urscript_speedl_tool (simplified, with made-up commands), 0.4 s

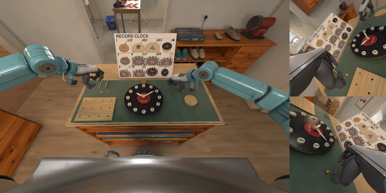R 188 476 397, 0 100 0, -70 0 71, 12, tips 17 28 107, 17 66 108, 7 44 74. L -246 374 344, 0 100 0, -48 0 -87, 15, tips 17 -26 106, 17 -68 108, 6 -44 74. Base. Head 0 55. Camera 550, 0 82 57, 100 0 0

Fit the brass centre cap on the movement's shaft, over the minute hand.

right: speedl(in_tool([-0.009, -0.006, 0.012, -0.01, 0.01, -0.04]), a=5)
right: rq_move(224)
right: set_thumb([0.000, 0.000, 0.000])
right: set_index([0.000, 0.000, 0.000])
right: set_middle([0.000, 0.000, 0.000])
left: speedl(in_tool([0.000, 0.000, 0.000, 0.00, 0.00, 0.00]), a=5)
left: rq_move(215)
left: set_thumb([0.000, 0.000, 0.000])
left: set_index([0.000, 0.000, 0.000])
left: set_middle([0.000, 0.000, 0.000])
set_base([0.000, 0.000, 0.000])
set_head([0.00, 0.00])
